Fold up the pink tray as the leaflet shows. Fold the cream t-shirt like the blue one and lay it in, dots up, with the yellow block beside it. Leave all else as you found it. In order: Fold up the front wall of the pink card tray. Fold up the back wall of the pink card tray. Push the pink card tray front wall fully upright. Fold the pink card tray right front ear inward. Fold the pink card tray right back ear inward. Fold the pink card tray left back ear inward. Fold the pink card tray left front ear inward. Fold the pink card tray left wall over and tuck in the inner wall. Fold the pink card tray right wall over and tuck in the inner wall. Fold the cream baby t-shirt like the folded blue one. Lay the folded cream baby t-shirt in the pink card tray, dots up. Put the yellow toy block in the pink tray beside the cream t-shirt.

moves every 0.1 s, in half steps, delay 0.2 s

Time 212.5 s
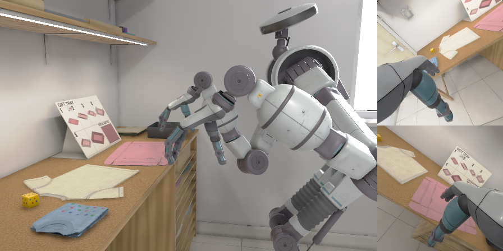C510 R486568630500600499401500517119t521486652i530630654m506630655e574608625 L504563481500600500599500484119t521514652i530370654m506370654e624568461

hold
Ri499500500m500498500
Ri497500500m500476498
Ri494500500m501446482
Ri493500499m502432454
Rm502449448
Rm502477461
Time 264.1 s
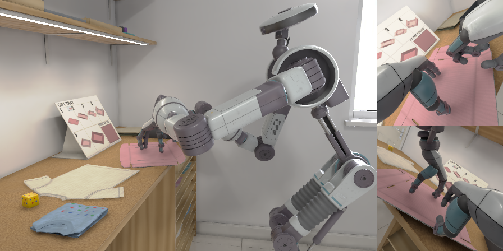C510 R475592680460591492411459480017t524531633i526583635m508554592e613615720 L453598655503600501574498433106t521505653i530378654m506378655e503553526

R527498498498502504500t500501500i500499500 L489498499503530495500
R516502492500500503500i500502501m500500501 L487496500503532495500
R510510487500500503500i500501500 L487498500503532495500
R508516478499500506500 L487498500503530495500
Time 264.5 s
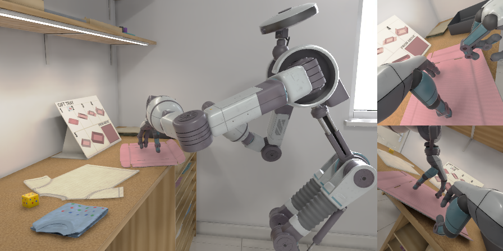C510 R482591680457590491412456482015t524533633i526582635m508555592e620616719 L451597655506600502556498417110t521507653i530377654m506377654e502551525

R510518471498500507500 L487498500502530496500
R512518467498500507500 L488496502503530497500
R513520469498500507500 L491498502503530497500
R513522469499500508500 L493500501502526496500
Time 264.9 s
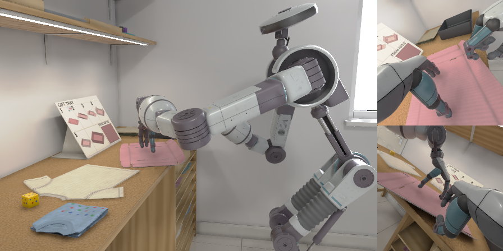C510 R484594676454589491413454482015t524533633i526583635m508554593e624618716 L449597655509600502539498408110t521507653i530377654m506377654e501550527

R510520468499500508500 L493502501502518496500e493496514
R498518476 L496510501
R484516484 L499522498500502500500
R480514491 L500530500
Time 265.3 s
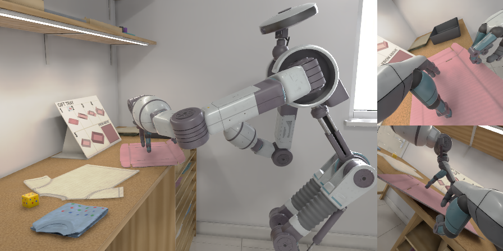C510 R486598669450586490416449483015t524533633i526583635m508554593e631621709 L447596655512599502521500402110t521507653i530377654m506377654e499550531

R482510494 L498530501
R487504497 L500520500
hold
R498502501
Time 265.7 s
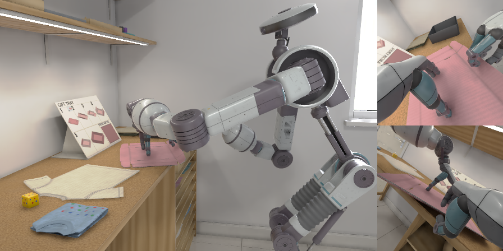C510 R482601666449586490416448483015t524533633i526583635m508554593e629622706 L447601656511599503520501402110t521507653i530377654m506378654e500552531

hold
Lm499499502
hold
R498500501
hold
R498500501 Lm499498501
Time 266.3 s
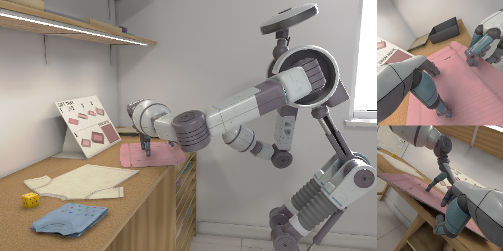C510 R482601666449585490416448483015t524533633i526583635m508554593e629622706 L447601655510599505520502402110t521507653i530377654m506377654e501553530

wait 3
R492500499 L500518500
R486496499 L500520500m499497501
R486492499500500497500
R487488500502500493500
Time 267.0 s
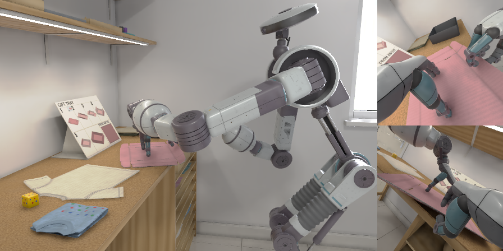C510 R481600666449585490416448483015t524533633i526583635m508554593e627622706 L447601655510599505520503402110t521507653i530377654m506377654e501553530

R484488500502500490500
R483490498501500489500e453498497
R480490498501500489500e451498497
R477492498503500487500e448496499 Lm498496501
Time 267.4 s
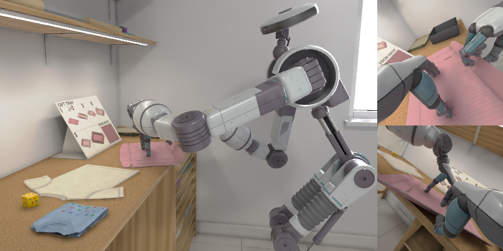C510 R479598666454588491413453482016t524532633i526583635m508554593e620622706 L447601655510599505520503402110t521507653i530377654m506377654e501553530

R477494498503500487500
R476496496503500487500 L498520501
R476500496503500487500t499501500
R475502498503500487500 Lm500497501
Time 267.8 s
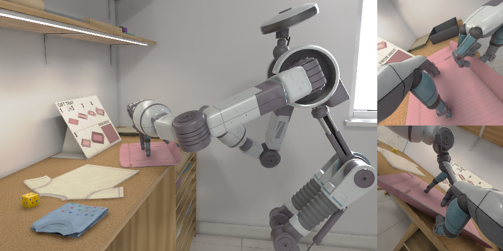C510 R476596665461592493410461482016t525532633i526583635m508554593e610621706 L447601655510599505520503402110t521507653i530377654m505376654e501553530

R475504498501500486500
R475506498501500486500
R476508496501500489500 Lt501499500m501498501
R477508498502500490500t499503499
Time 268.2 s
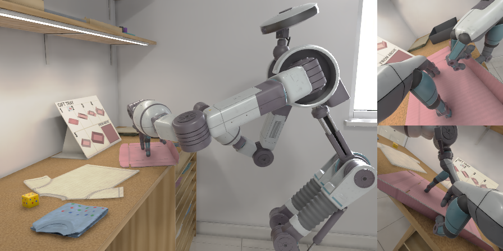C510 R472596664470595494407469481017t524531634i526583635m508554593e600619706 L447601655509599505520503402111t521507653i530377654m504375654e501553530

R479512499502500490500 Lm502500501
R479512499501500489500 Lt501500500
R479514499501500489500t499504499 Lm503501501
R482514500501500492500t499505499
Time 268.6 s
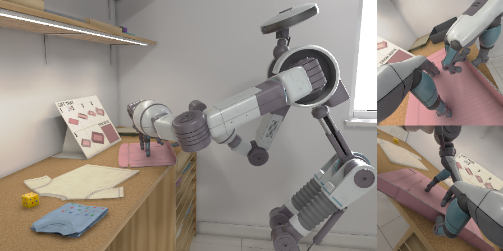C510 R470597664476597495405475481017t524531634i526583635m508554593e595618705 L447601655509599505521503402111t521507653i530377654m504374654e501553530

R487514500 Lm503502501
hold
R493508501
R493508501 Lm503503501
